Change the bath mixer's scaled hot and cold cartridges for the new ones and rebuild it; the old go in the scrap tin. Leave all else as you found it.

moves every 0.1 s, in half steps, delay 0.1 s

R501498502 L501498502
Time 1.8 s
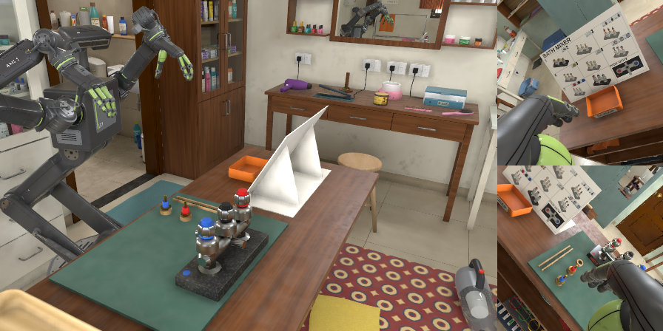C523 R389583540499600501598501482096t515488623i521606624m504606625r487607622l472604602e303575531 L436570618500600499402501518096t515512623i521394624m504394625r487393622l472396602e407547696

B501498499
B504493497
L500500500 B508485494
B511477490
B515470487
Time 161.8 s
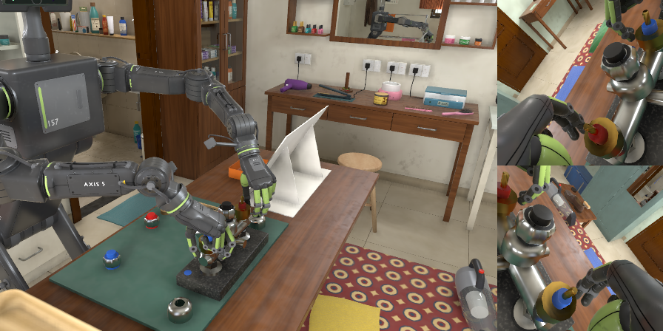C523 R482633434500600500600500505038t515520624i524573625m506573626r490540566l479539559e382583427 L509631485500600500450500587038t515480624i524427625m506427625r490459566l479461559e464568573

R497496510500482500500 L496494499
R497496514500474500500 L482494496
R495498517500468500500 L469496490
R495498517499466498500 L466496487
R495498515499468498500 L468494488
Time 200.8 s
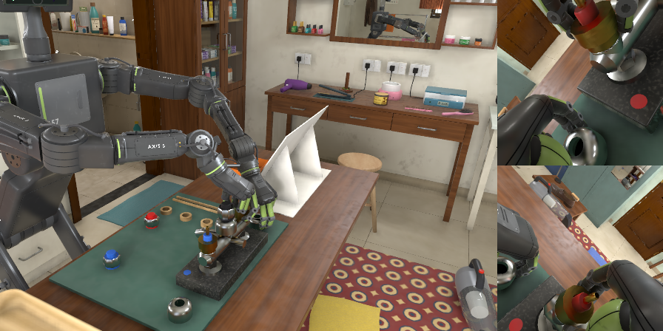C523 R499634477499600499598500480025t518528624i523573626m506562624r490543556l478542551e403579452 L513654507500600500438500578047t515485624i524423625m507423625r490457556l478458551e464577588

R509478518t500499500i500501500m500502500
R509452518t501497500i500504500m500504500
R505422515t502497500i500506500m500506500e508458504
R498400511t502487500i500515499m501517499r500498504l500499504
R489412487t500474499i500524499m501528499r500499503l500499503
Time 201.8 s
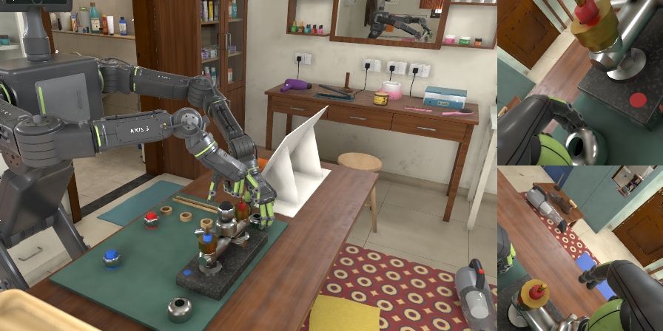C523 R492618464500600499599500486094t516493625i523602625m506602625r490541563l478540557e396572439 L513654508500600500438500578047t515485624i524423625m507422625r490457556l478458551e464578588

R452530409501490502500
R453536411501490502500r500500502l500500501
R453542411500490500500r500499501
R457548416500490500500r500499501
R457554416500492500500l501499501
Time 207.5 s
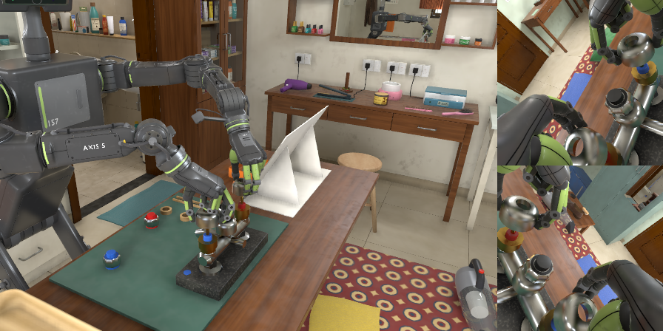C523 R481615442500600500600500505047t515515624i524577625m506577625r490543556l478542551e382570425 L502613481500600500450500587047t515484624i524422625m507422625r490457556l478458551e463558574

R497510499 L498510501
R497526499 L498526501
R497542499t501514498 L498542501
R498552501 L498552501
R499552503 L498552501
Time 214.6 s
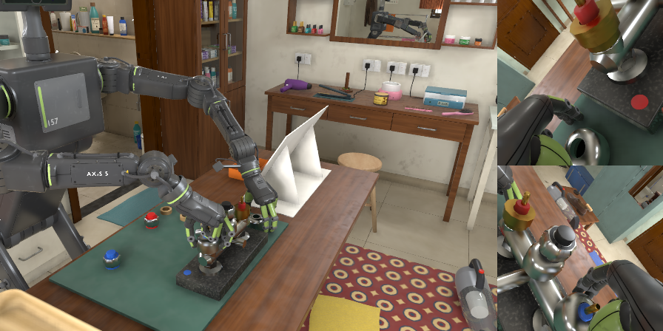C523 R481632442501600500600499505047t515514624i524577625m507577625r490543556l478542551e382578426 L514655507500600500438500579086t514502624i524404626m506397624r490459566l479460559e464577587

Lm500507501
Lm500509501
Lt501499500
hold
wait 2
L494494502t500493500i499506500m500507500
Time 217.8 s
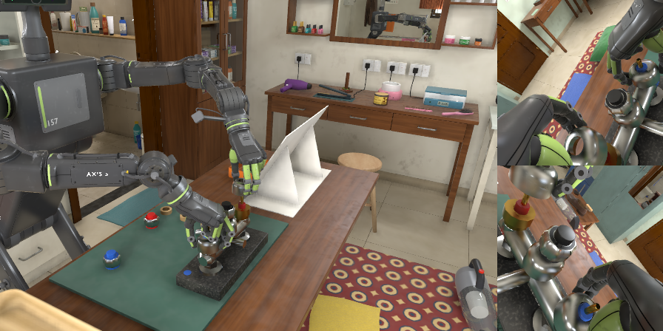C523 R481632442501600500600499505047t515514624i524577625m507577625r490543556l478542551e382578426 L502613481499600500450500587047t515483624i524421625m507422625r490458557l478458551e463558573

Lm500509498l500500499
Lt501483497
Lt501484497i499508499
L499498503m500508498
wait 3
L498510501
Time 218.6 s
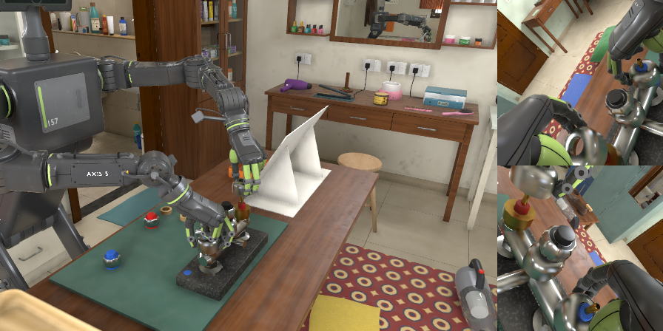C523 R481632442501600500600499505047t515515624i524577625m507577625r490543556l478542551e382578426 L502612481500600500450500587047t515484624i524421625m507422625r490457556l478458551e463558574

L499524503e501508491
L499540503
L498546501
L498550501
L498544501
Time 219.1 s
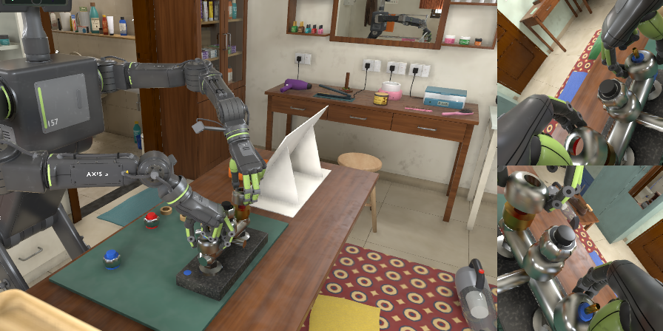C523 R481632442501600500600499505047t515515624i524577625m507577625r490543556l478542551e382579426 L502621481500600500450500587047t515484624i524421625m507422625r490457556l478458551e464562573

L496526501t502483497m500509498
hold
L498498501
hold
hold
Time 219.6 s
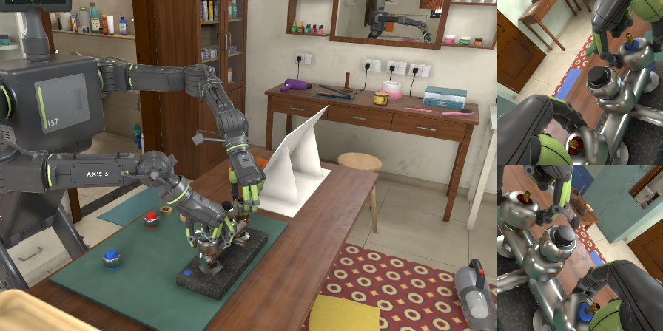C523 R481632442501600500600499505047t515515624i524577625m507577625r490543556l478542551e382579426 L502627481500600500450500587047t516484624i524421625m507422625r490457556l478458551e464565573

L498500501
L497504499
L497508499
L498508501
L498508501
L498508501
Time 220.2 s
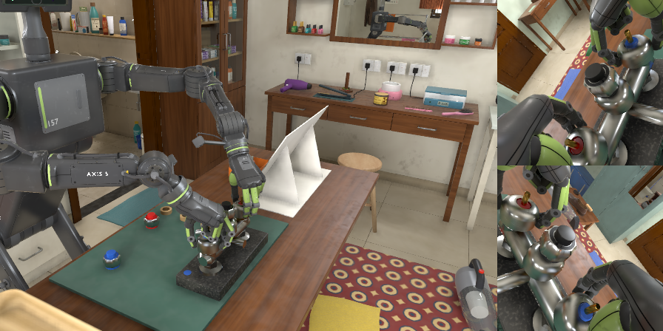C523 R481632442501600500600499505047t515515624i524577625m507577625r490543556l478542551e382579426 L502629481500600500450500587047t516484624i524421625m507422625r490457556l478458551e464566572

hold
Lt500483497
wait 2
R496504501t500508499i500496499m500497499 Lt500491499i500504500m500504499
R496498501t500499500i500499500m500499500 L498494501t501500500i501500500m500501500
R496476499t500498500i500502500m500502500 L498468501t500502500i500498500m500498500
R496448501t500496500i500504500m500504500 L498438501t500504500i500496500m500496500e499466503
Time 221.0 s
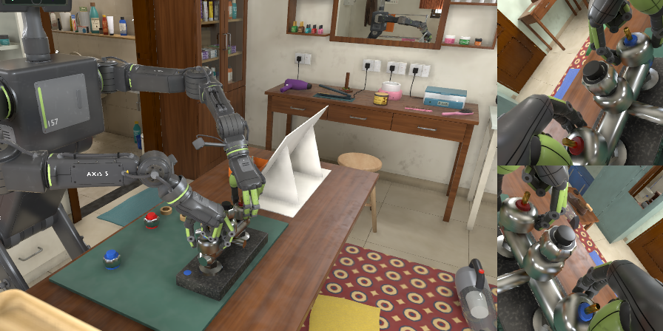C523 R481632442500600500600500505048t515514624i525577625m507577625r490543556l478542551e382579426 L502630481500600500450500587048t516485624i524421625m507422625r490457556l478458551e464567572

R495420504t500491500i499512500m500512500r500499502l500499501 L494414502t500510500i499489500m500489500r500501502l500501501
R487414505t500483500i499519500m500518500r500497503l501497503 L484414508t499518500i500484500m500482500r501503503l501502505
R458440509t500487500i499515500r500498506l501498505 L453448517502500499500t499515500m500486500r500502506l500501504
R430472517i500507500r500499504 L423488528t499508500r500501504l501502504
R411502519r500500503e435498462 L407516531i500499500r500500503l501501504e500486542
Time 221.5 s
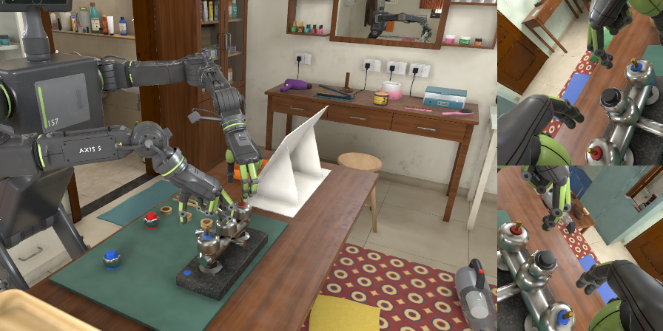C523 R477616443500600500600500505081t515498625i524596626m507594625r490540559l479539554e379571423 L498612483500600500450500587081t515501625i524405626m507405625r490460559l478460554e464556577

R406520521r500500502l500501503 L405528532r500500502l501501504e500492536
R407534521r500500502 L405538532500500500500r500500502e501504532
R414546520r500500502l500500503 L410544533r500500502e501512521
R418550521r500500502 L412548532r500500502l500500501e502516516
R416554522r500500502 L411548530r500500502
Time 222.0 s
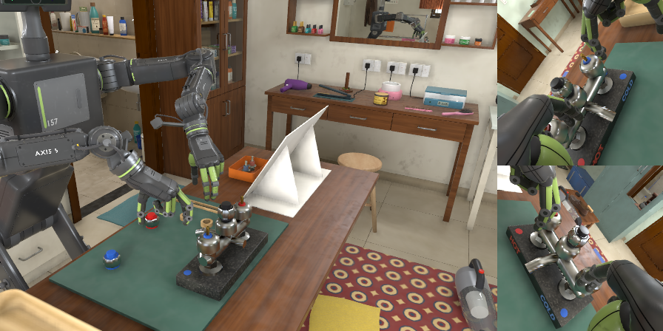C523 R453622448501600500600499505084t515497624i524596626m507597625r490540563l479540558e360573413 L472621491501600500450500587084t515503625i524404626m507403625r490460563l479461559e464555587

R416554520r500500502 L412550532r500500502
R418552519 L411548530
R418550519 L411546530
R420550520 L413546529500500500500
R432544518 L427540526e502534487
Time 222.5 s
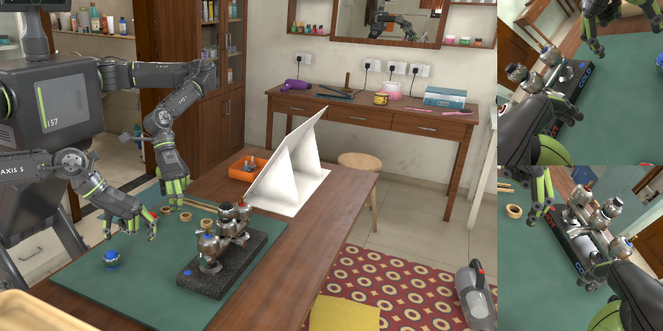C523 R431637453500600500600500505084t515497624i524596626m507597625r490540566l479539559e342579410 L448635499500600500450500587084t515503625i524404626m507403625r490460566l479461559e464565588

R448532515e466504500 L442530521e499526485
R471516508 L468516512e501514491
hold
hold
hold
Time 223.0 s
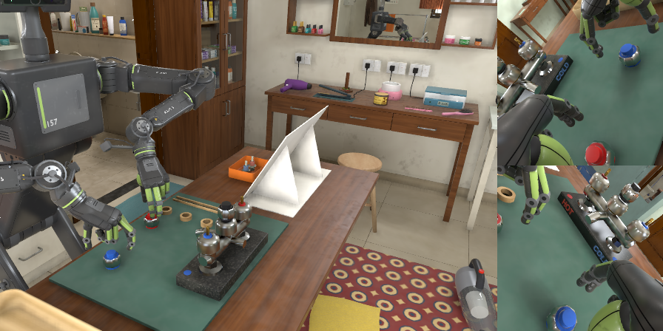C523 R419644455500600500600500505084t515497624i524596626m507597625r490540566l479539559e333581410 L435642503500600500450500587084t515503625i524404626m507403625r490460566l479461559e464571585

L499498503
R499498503
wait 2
R499498504
hold
R499498503
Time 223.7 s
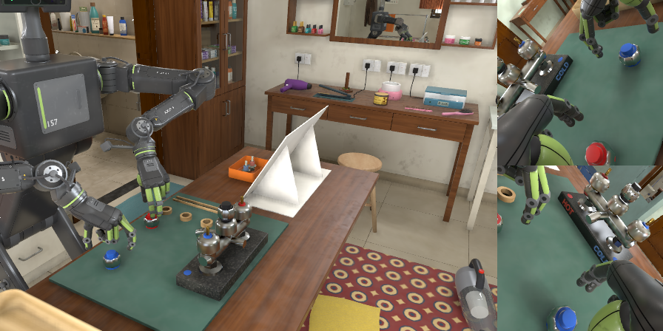C523 R419644456500600500600500505084t515497624i524596626m507597625r490540566l479539559e334581410 L435642503500600500450500587084t515503625i524404626m507403625r490460566l479461559e464571585

hold
R500510500t500513500i500489500m500488500 L499510503t500489500i500511500m500512500
R500528500 L499528504498500501500
R500540500t500512500i500490500m500488500 L499542504t500490500i500511500m500512500
R501542502t500511500i500490500m500488500 L501542502t500491500i500511500m500512500
R501530502t500511500i500489500m500488500 L498530501t500491500i500511500m500512500
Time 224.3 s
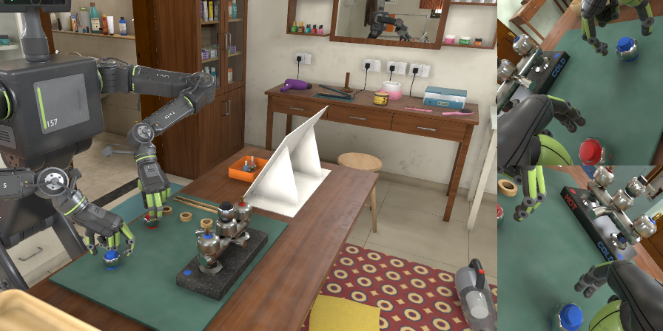C523 R420650455500600500600500505062t515509624i524586626m507585625r490540566l479539559e334584410 L436648503500600500450500587063t515493625i524415626m507415625r490460566l479461559e464575586

Rt500510500i500489500m500488500 L499514503t500491500i500512500m500512500
R499500503t500509500i500489500m500495500 Lt500491500m500505500
Rt500507500i500493500m500495500 Lt500490500i500506500m500505500
Rt500503499i499496499m500497499 Lt501498499i500503499m500503499
Rt501516496i498491497m499490497r500500498l500500498 Lt501486497i499509498m499509497r500500498l500500499
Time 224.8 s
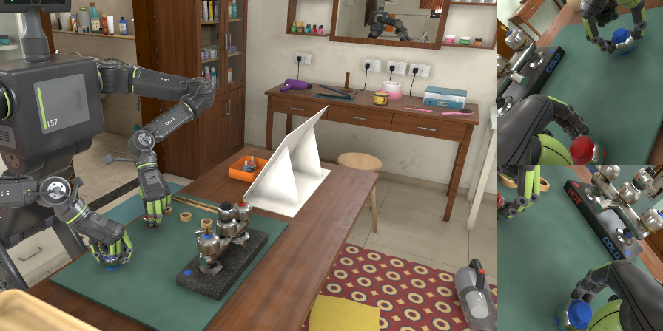C523 R420654455500600500600500505037t515520625i524572626m507572625r490540566l479539559e335586411 L436652503500600500450500587038t515481625i524428626m507428625r490460566l479461559e464579586

Rt503529490i498485495m499485494r500500497 Lt503474492i498515496m499515495r500500497l501500497
Rt503534489i498483495m499484494l501500497 Lt503466489i498517495m499516494
Rt503534488i498482495m500483494r500500497 Lr500500497
Rm500482494r500500497l501501498 Lt503466489i498519495m500518494r500500497l501499497
Ri498482495l500500498
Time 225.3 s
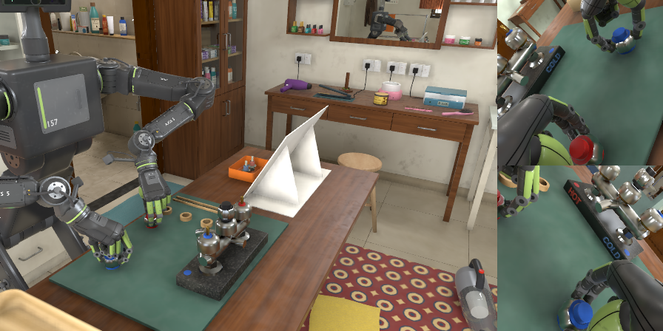C523 R420654455500600500600500505033t516522624i524570625m506570625r490540563l479539556e335586411 L436652503500600500450500587033t515479624i524431625m506431625r490460563l479461557e464579586

Rr500500497l500500498 Lr500500497
Rt502531490i498483496m499483494l500500498 Lt502469490i497516495m499515494r500499497l500500498
R498496501t502528491i498484496m499484494r500501497l500501498 Lt501474493i497513497m499513496l500500498
Rt501526492i498486496m499486494l500501498 Lt501479494i497511497m499511496r500499498l500500498
Rt501523494i498487497m500487496l500501498 Lt501481496i498510498m500509497r499499498l500499498
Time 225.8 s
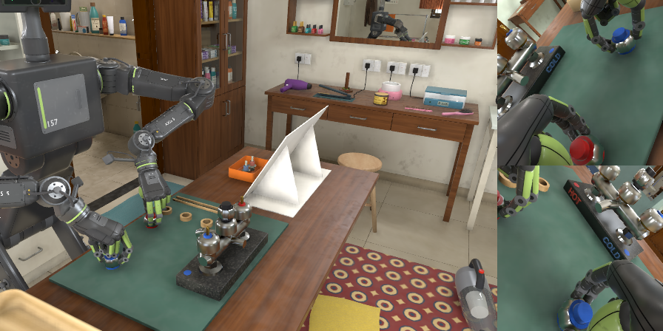C523 R420654455500600500600500505033t516522624i524570625m506570625r491540559l479540553e335586411 L436652503500600500450500587033t515480624i524432625m506431625r491459558l479460553e464579586

R501492502t501520495i498489497m500489496r499501498 L501494502t501484497i499509498m500508498
R507468502l500501499 L504470501t501483496m500508497r499499499
R516442498t500520495r499501499 L514444497t501480495m500509497r500498499l500499500e506452504
R540434494t501523494m500488496r500502499 L536438489t501478495i498510497m500510497
R565434487t501527492i498487497m500487495e555470499 L563440480t502474493i498513496m500512496l500499500
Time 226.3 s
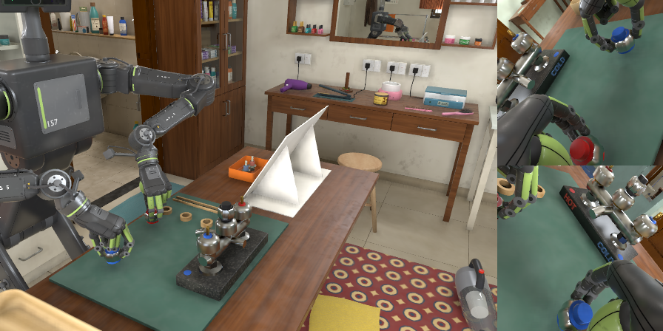C523 R422648455500600500600500505034t515521624i524570625m506570625r490542556l478542551e335583410 L437646503500600500450500587034t515481624i524432626m506431625r490458556l478459551e464574586

R582438485t502530491i498485497m500485495 L577444477t502471492i498514496m500513495
R586442484t502531490i498485496 L580448475t503470492m500514495
R586442484 L580448473500500500500i498514496
R584438485t502528492i498486496m499486495 L580446473e497460492
R584438485t502526492i498487496 L578446474t503473492i498513496m500513495e497458491
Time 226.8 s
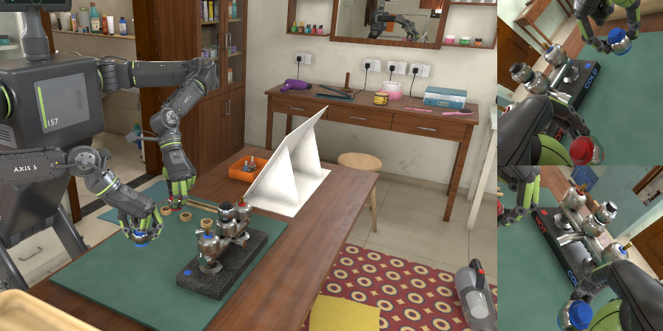C523 R443632450500600500600500505033t515522624i524569626m507570625r490543556l478542551e352577411 L457631496500600500450500587034t514480624i524432625m506431625r490457556l478458551e464561588

R583440483t502524493i498488496m499487495 L578448474t502475494i498512497m500512496e497470486
R583442483t502523494i498489497m500488496 L580448473t502476494m500511496
R583442483t502522494 L580448475t502477494i498511497m499511496
R584442485t502524493 L578448474t502478495m499510496
R580448486i499488497 L578448474t502479495i498510497
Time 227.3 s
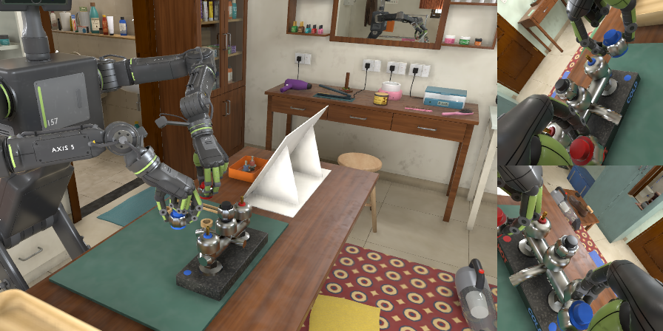C523 R467616445499600501600501505033t515521624i524570625m506570625r490543556l478542551e370570418 L480617488500600500450500587034t514480624i524432625m507431625r490457556l478458551e464553585

R560480489 L580448473
R537514491t502526493i498487497m500487495 L576454475t502477494i498511497
R515520495 L553488481t502475494i498512497m500512496e498512458
L530518489t503472492i498514496m500513495e498514471
L512520498t503471492i498515496m500514495
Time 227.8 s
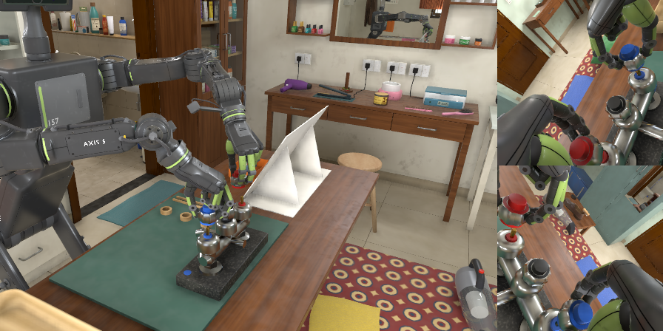C523 R481613442500600501600500505033t515522624i524570626m507570625r490543556l478542551e382569425 L500607481499600500450500587034t515480624i524432625m506431625r490457556l478458551e463554575

Rt502524493
hold
hold
Lt502473492i498513496m500513495
Lt502474493m500512496
hold
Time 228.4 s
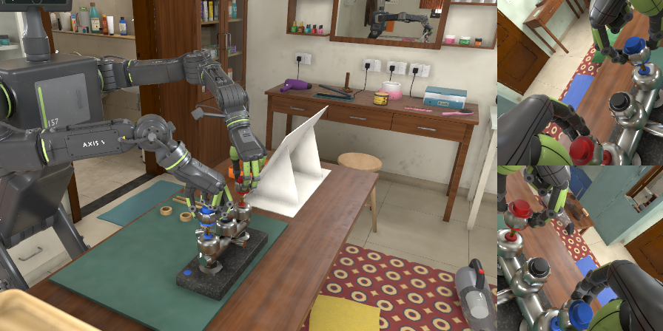C523 R481613442500600500600500505033t515521624i524570626m507570625r490543556l478542551e382570425 L502610481500600500450501587034t515480624i524432625m506431625r490457556l478458551e463555573

Lt502475494i498512497
hold
Lt502476494m499511496
hold
hold
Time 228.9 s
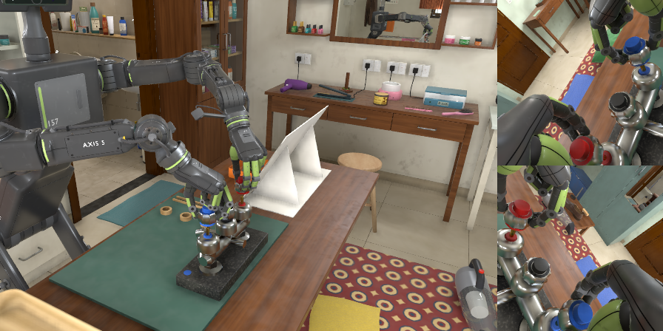C523 R481613442500600500600500505033t515521624i524570626m507570625r490543556l478542551e382570425 L502610481500600500450501587034t515480624i524432625m506431625r490457556l478458551e463555573

R496508501 L498502501501500504500
R496520501 L498508501502500506500
R498524501e503508503 L497512499502500506500
R498522501 L498514501
R498512501 L499516503
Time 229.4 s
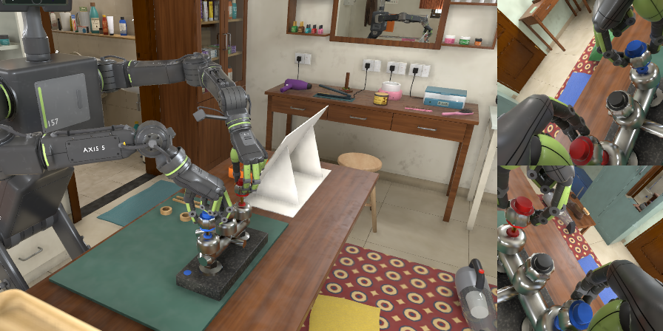C523 R481617442500600500600500505033t515521624i524570626m507570625r490543556l478542551e382571425 L502612480497600501450498587034t515480624i524432625m506431625r490457556l478458551e463556572

L497518503
hold
hold
hold
hold
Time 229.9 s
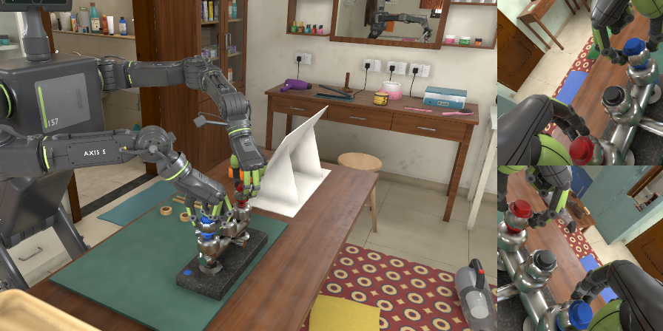C523 R481619442500600500600500505033t516521624i524570626m507569625r490543556l478542551e382572425 L502616481497600501450497587034t515480624i524432625m506431625r490457556l478458551e463558572

hold
hold
hold
Lt502475494m500512496
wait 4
Rt500525493i499488497
hold
R496502501t501532489i498484495m499484493 L496502501t502467490i498517495m500516494
R496510501t502534488i497483495m499483493 L496510501t503465488i497518494m500517493
R498518501 L497518503
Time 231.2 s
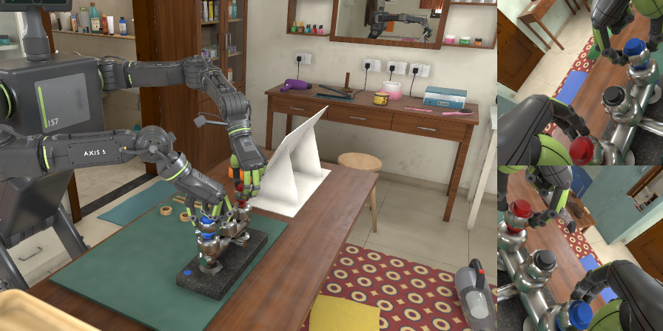C523 R481619442500600500600500505033t515521624i525569625m507570625r490543556l478542551e382572425 L502616481497600501450498587034t515480624i524432625m506431625r490457556l478458551e463558572

R498520501 L499520503t503465488
R497522499 L498520501
R497532499 L498526501
R497536499 L499530503
hold
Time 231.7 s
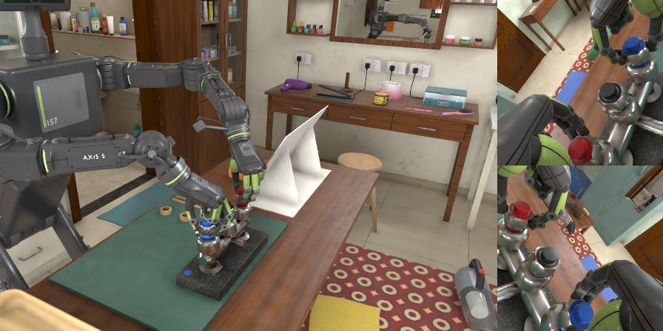C523 R481621442502600500600498505033t515522624i524569625m506569625r490543556l478542551e382574426 L502619480497600500450499586033t514480624i523433625m506432624r490457556l478458551e463561571

R497534499499500504500
hold
L499528503503502503500
hold
hold
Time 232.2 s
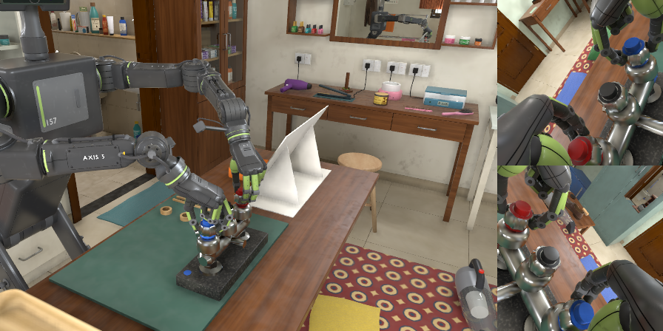C523 R481621442502600500600498505032t515522624i524569625m506569624r490543556l478542551e382574426 L502619480497600499450500587033t514480624i523433625m506432624r490457556l478458551e463561571

R497520499 L499516503
R497508499 L499504503
R497496499 L499494503
R496486499 L497486503
R496486499 L497484503
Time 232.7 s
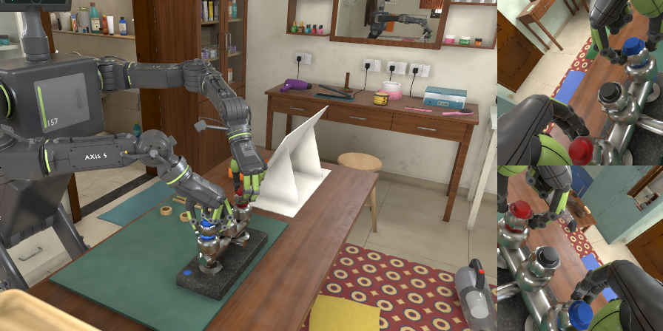C523 R481621442500600500600500505033t515521624i524569625m506569625r490543556l478542551e382574426 L502619480496600501450498587033t514481624i523433625m506432624r490457556l478458551e463561571

R496486499
hold
hold
Rt501518496i499491498m500491497 Lt502481496i499509498m500509497
R496484499t500499500i500499500m500499500 L497484503t500501500i500501500m500501500
Rt500498500i500502500m500502500 Lt500502500i500498500m500498500
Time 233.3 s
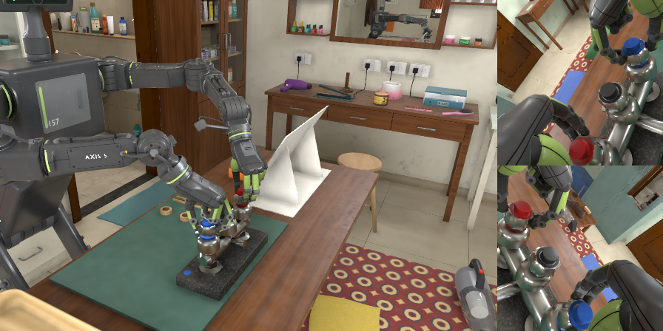C523 R481621442500600500600500505033t515521624i524569625m506570625r490543556l478542551e382573425 L502619481496600501450497587034t514480624i523432625m506432625r490457556l478458551e463560572

R496480499t500496500i500504500m500504500 L496482501t499504500i499496500m500496500
R496462501t500491500i499510500m500510500r500499502l500499501 L494468502t500508499i500490499m500489499r500501502l500501501
R494446502t500480500i500523499m500522500r500497503l500500503e505472502 L493450505t500519499i500476499m500477499r500500504l500500503e496472495
R478436504500502500500t500479500i499525499m500524499r500499505l500499504e490464491 L488438521502498499500t501519500i500476500m500477500r500501505l500501503e497462516
R456432503500504500500t500486500i500516499m500516499r500499503 L476436540502496499500t501513500i500484500r500503505l501502506e498462543
